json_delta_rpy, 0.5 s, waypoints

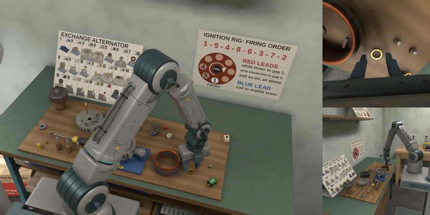R 419 -259 47, -1 0 -100, 58 -82 0, 40. Base. Camera -416 -314 1087, 73 17 -67, 26 -96 4

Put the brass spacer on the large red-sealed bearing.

{"arm": {"position": {"x": 1.1, "y": -0.3, "z": -19.9}}}
